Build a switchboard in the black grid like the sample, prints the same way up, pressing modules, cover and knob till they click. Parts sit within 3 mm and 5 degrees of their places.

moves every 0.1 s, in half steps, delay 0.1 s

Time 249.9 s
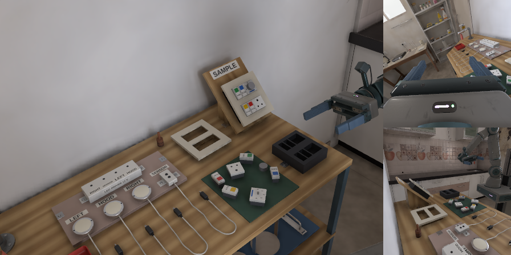C538 R564649433411511456461528588110e628582395

hold
B505500506
B517500521
B532501540
R497502503 B544502555
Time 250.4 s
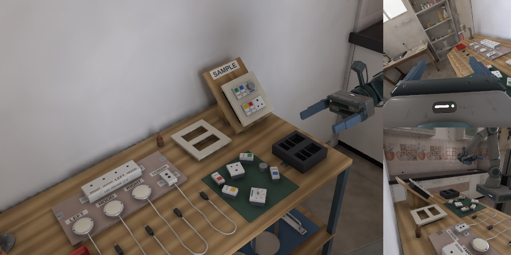C538 R560648434412511453458528586110e627582398

B548503560
R498500499 B544502554
B532501539
B516501518
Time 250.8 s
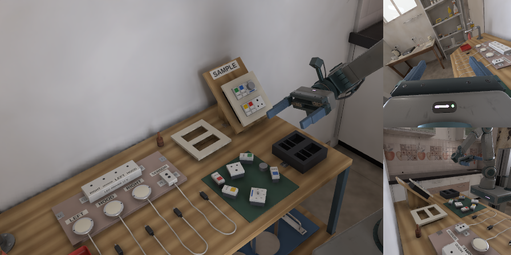C538 R541649439421511440444528578110e613582413

hold
R505498498
hold
hold
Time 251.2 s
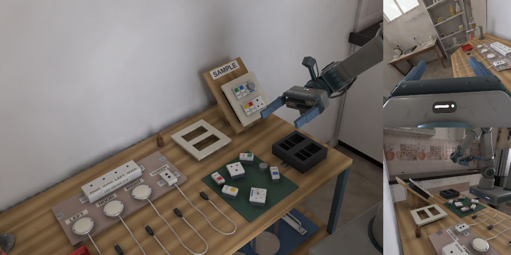C538 R539648439422512438443528577110e610582416

hold
B500500500
R500504500501500498500
R499516497505498493500
R497534492510498487500
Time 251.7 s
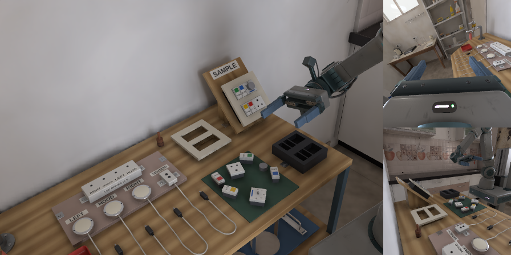C538 R540649439422512439443528577110e610582416

R498554488517496479500
R501572486523494470500
R507588488531492465500
R513600494539490462500
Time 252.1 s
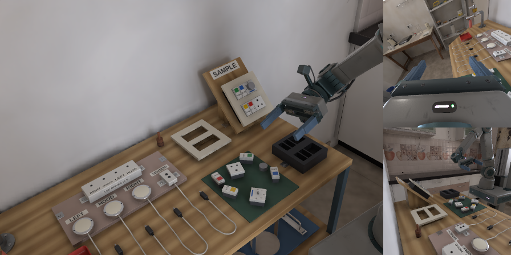C538 R539659437427529438445527579110e610582415

R523608503548486461500
R531608514555484459500
R535602531562482462500e485496477
R535590548568480465500
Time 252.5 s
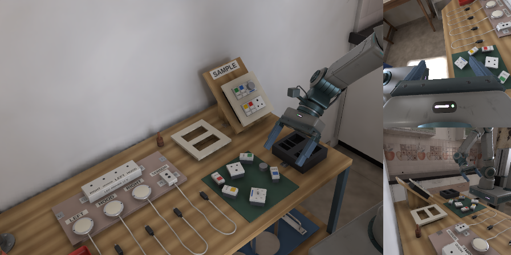C538 R544681438445566449444516581110e608582413

R529572563572476471500
R520552575575472478500
R507530580577470485500
R490510580575468491500
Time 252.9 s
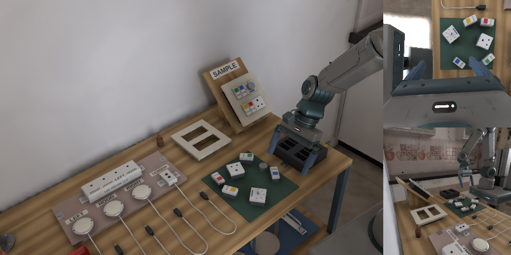C538 R549697450467593482431489571110e606581410

R472490575570468498500
R460476564564468502500
R452468550558468506500
R449464536548470508500
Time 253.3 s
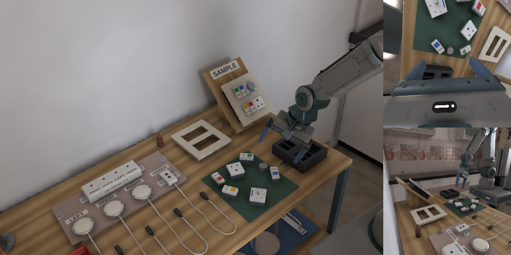C538 R545696465469592523417462541110e606581406

R452464524539474509500
R460468514530478510500
R470476505522484509500
R484486502513490505500
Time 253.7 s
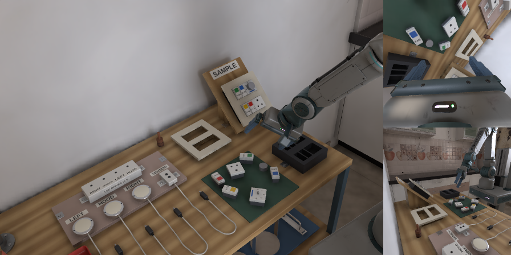C538 R535689471456580541415448511110e606581404

R493494501
hold
hold
hold
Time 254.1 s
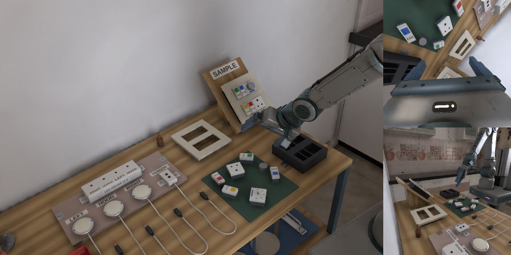C538 R532687471453577543416446504110e606581403

R492512510492500493460
R482522519484500485460
R476534527475502475460
R476538527470502468487
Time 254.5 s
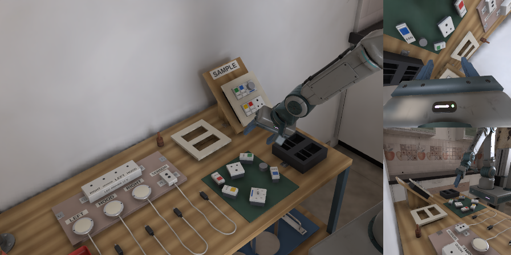C538 R530690473458583538412452507058e603581407

R477542525465502463500
R480544524464502462500
R484550517464502462500
R488556513465502464500
